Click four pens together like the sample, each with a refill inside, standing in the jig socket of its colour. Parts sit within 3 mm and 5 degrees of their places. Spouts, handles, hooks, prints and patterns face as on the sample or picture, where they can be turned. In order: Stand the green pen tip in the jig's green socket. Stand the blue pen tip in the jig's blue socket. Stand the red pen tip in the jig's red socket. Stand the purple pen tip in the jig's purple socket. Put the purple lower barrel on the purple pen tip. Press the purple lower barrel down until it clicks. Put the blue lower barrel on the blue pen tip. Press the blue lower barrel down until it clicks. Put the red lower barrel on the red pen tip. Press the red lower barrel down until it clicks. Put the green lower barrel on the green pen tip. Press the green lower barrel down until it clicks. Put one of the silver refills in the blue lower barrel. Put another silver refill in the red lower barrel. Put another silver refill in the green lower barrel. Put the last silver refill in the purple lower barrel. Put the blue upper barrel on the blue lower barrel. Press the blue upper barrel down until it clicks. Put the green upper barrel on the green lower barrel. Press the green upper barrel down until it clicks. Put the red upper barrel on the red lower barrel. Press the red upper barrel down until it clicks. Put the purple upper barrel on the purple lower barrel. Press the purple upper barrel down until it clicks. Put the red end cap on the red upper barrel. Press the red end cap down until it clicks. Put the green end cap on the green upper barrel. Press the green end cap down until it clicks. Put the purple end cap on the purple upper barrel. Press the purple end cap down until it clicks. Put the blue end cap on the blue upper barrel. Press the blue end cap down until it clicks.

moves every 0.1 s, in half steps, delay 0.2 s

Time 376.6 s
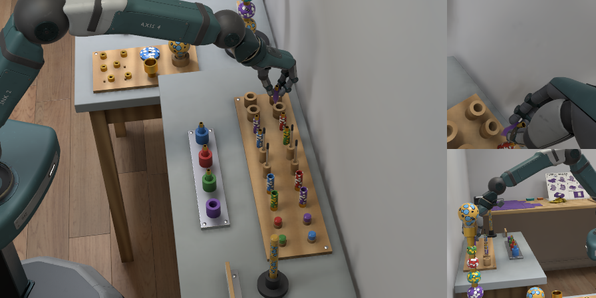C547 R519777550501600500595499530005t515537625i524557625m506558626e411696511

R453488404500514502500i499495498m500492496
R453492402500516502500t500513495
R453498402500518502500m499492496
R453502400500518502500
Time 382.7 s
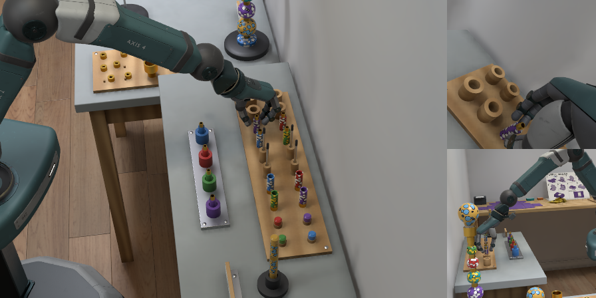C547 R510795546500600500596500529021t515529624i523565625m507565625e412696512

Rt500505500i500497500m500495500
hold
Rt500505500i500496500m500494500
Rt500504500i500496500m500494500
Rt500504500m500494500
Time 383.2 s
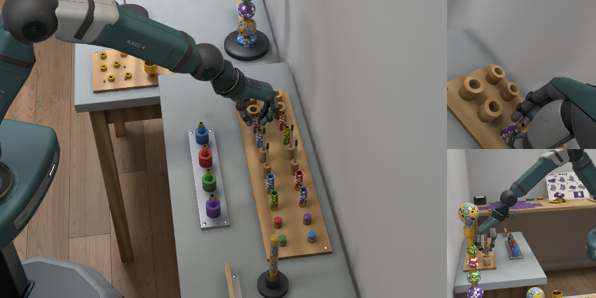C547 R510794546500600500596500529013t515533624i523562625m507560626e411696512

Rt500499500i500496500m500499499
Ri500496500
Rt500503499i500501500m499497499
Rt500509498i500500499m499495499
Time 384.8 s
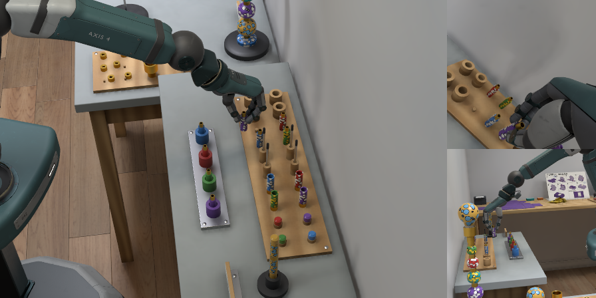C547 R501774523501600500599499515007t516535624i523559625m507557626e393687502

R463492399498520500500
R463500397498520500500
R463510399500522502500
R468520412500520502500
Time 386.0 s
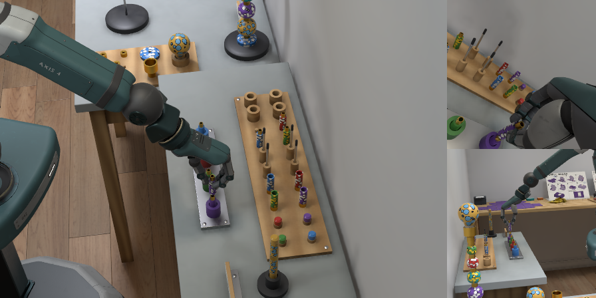C547 R487779488500600500599500488007t516536624i523559625m507556625e381684497

R498504498t499511497
R496508496
R496512498
R498512500
R500512500
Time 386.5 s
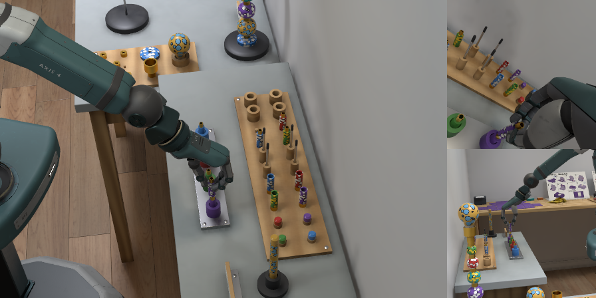C547 R487781487500600500599500487007t515535625i523559625m507556625e382685497

R500512500
R500508500
hold
hold
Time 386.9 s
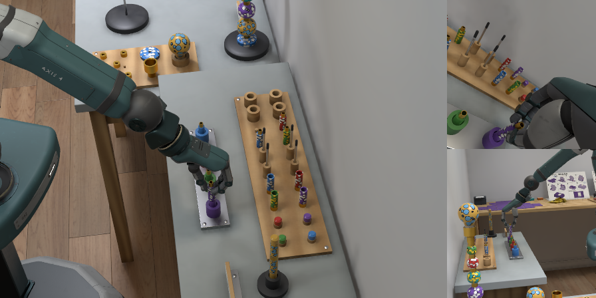C547 R487783487500600500599500487007t515535625i523559625m507556625e383685497

Rt499509497i500496499m500495498
Rt500503499i500499500m500498499
Rt500499500i500501500m500501500
Rt500497500i499503500m500503500
Rt500497500i500504500m500503500
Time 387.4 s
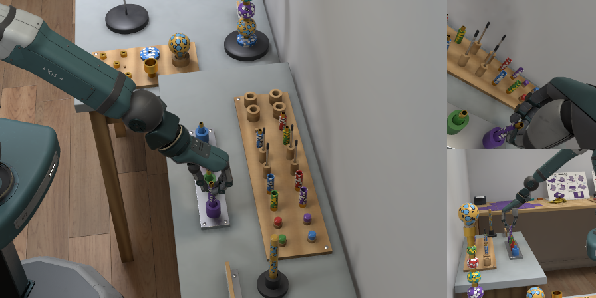C547 R487783487500600500599500487008t515535625i524559625m507556626e383685497

Ri500503500
Ri500501500m500503500
Ri500498500
Ri500499501
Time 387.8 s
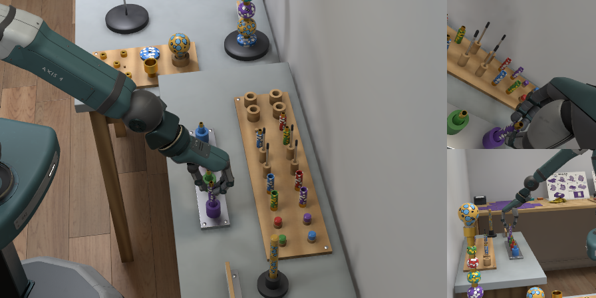C547 R487783487500600500599500487015t515532625i524563625m507559626e383685497

R500492500
R502486502
R502486502
R502490500
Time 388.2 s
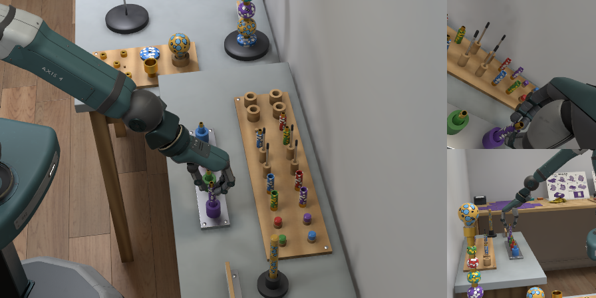C547 R487782487500600500599500487015t515531625i524562626m507561626e382685497

R502494500
hold
hold
Rt500506500i500493500m500494500
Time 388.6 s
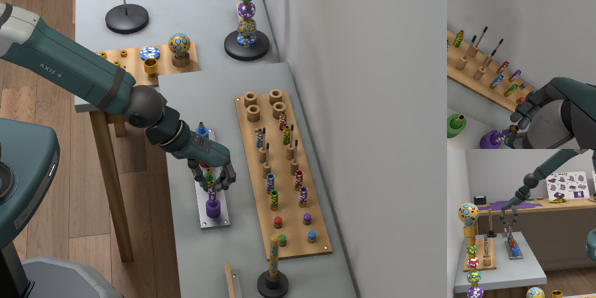C547 R487780487500600500599500488015t515531625i524562626m507561626e382685497

hold
Rt500506499i500492499m500494499
Rt500506499i500493499m500494499
Rt500503499i500497499m499498499
Rt500509497i499496498m499495498
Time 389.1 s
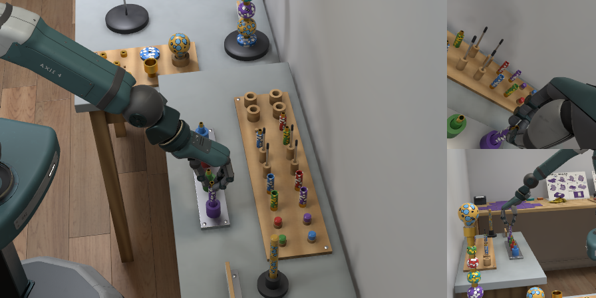C547 R487780487500600500599500488004t516536625i524555626m507556626e382685497

Rt501515494i498495497m499493496
Rt501516495i498494498m499492496
Rt501514495m499491495
R498508500t501510497i499496499
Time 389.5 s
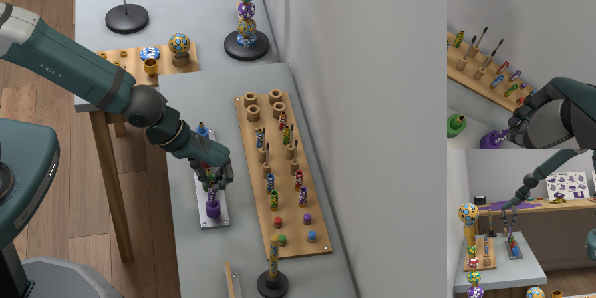C547 R487780487500600500599500488001t516539624i523552625m506557626e382685497

R496516500t500507498i499497499m500491496
R496522500t500508497
R496528502t501511496i499495498m500493497
R494534501t501513495m500492496
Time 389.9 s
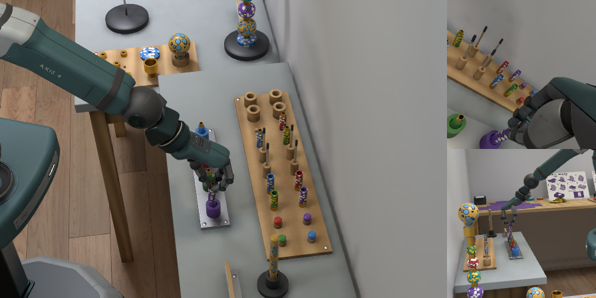C547 R487781487501600500599499487000t516539624i523552625m506556626e382685497

R494536501t501514495
R496536500
hold
hold
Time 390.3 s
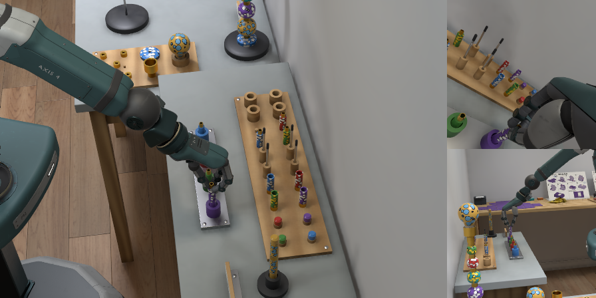C547 R487781487503600500599497487000t516539624i524551625m506557625e382684497

R498526500
R498518502
R500512500
R500504500
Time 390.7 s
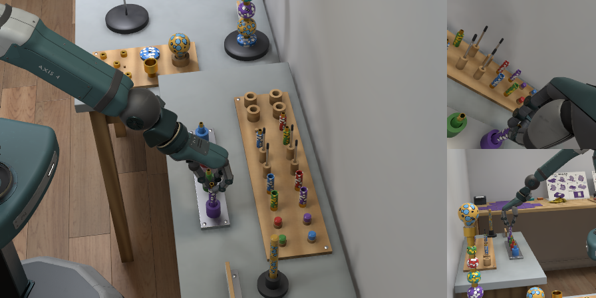C547 R487781487502600500599498487000t515540623i524551625m506558626e382685497

R500502500
R502500500t501509497i499496498m500492497
Rt500503499i500499499m500497499
R500500500t500499500i500501500m500501500
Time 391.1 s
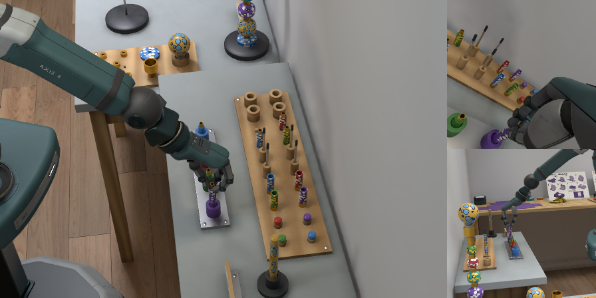C547 R487781487501600500599499487000t516540623i524552625m506558626e382685497

Rt500497500i500503500m500503500
Rt500495500i500505500m500505499
Rt500493500i501510500m500505499
Rt500495500i500511500m500504499
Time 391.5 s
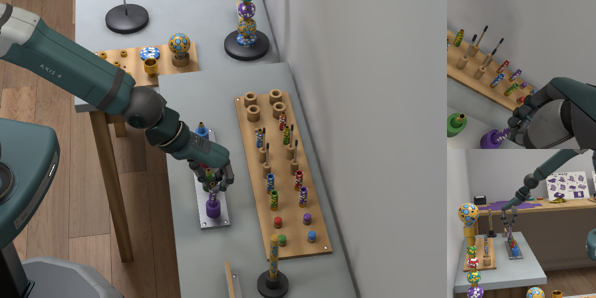C547 R487781487500600500599500487004t515538624i524553625m506560626e382685497

Rt500497501i500506501m501500500
R500498500t500496501i499504501m501502500
R500486500m500501500
R502470504
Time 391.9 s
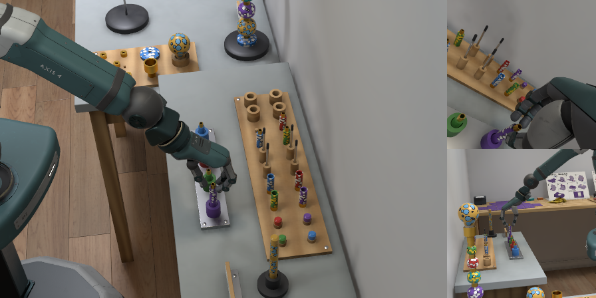C547 R487781487500600500599500487017t515532624i524564625m506564625e382685497

R508462517500496500500
R518458534500492500500
R530460556500486500500
R538464573500482500500
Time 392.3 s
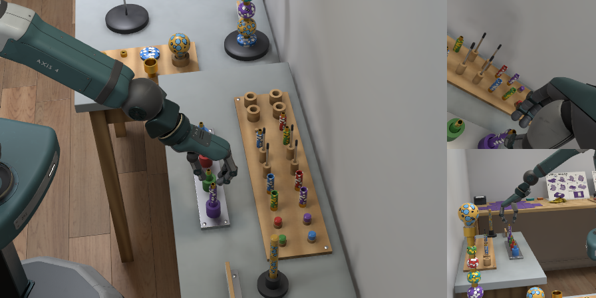C547 R488774490500600500599500490021t515529625i524565626m506565625e380684498

R543472581500482500500
R543482585500482500500
R544492588500482500500
R544500588502484500500
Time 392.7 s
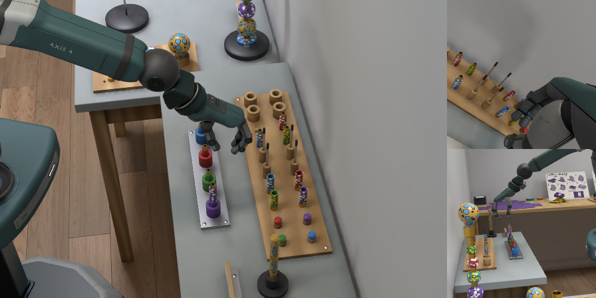C547 R497767505500600500600500503021t515529625i524565626m506565625e386685499

R543516585502484500500
R539532581500486498500
R534550570500488498500
R528566558500490498500
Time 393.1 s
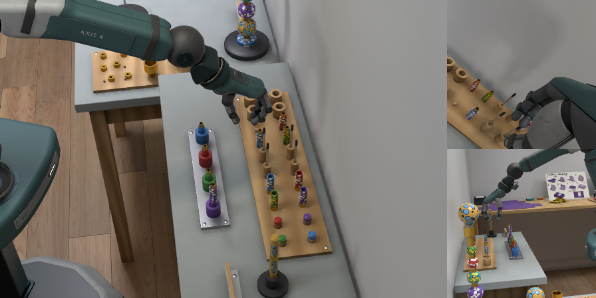C547 R506769523500600500599501515021t515529625i524565626m506565625e397689503

R518580540
R509584523502498500500
R503574510
R500558502
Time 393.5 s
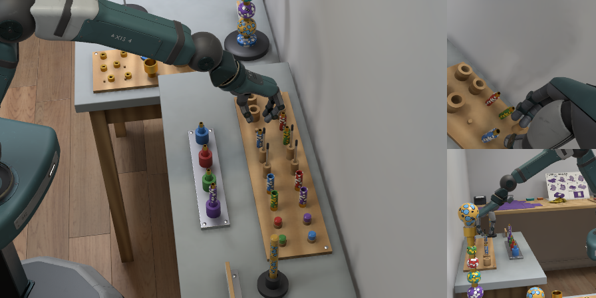C547 R512784534500600500598500521021t515529625i524565626m506565625e408694507

R498534500
R498514500
hold
hold
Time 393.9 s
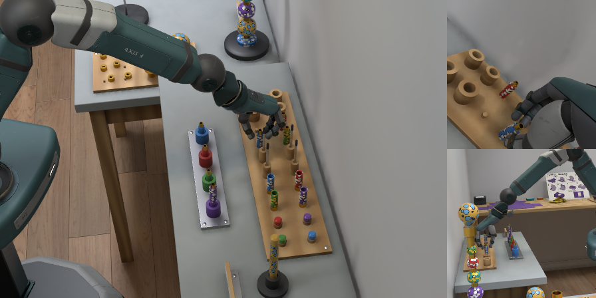C547 R512795535500600500598500521021t515529625i524565626m506565625e411696508

hold
Rt500506500i500494500m500495500
hold
Rt500506500i500494500
Rt500505500i500494500m500495500
Rt500501500i500494500m500495500
